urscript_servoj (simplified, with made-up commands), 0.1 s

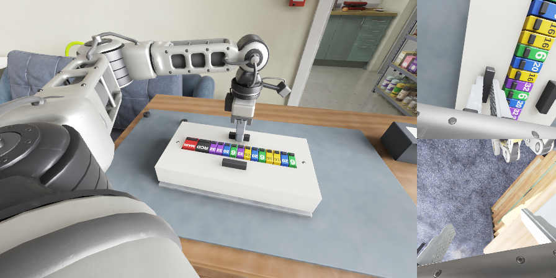R joints 10 121 17 112 -51 101 -152, 298 -358 300, 0 0 -100, 0 100 0, 110. L joints 92 65 -88 107 -88 93 -12, 420 303 97, 0 0 -100, -82 -58 0, 13. Torso joints 379. Base. Head 49 40. Camera 96 64 412, 51 58 -64, 75 -66 0
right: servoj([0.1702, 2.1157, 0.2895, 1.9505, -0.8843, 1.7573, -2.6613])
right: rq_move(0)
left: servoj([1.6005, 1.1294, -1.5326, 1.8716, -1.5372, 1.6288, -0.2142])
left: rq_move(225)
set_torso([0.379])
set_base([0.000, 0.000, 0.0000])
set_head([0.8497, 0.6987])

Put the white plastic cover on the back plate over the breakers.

right: servoj([0.1715, 2.1149, 0.2889, 1.9510, -0.8847, 1.7580, -2.6613])
left: servoj([1.5813, 1.1294, -1.5389, 1.8693, -1.5478, 1.6102, -0.2171])
left: rq_move(255)
set_base([0.000, 0.000, 0.0002])
set_head([0.8481, 0.6987])
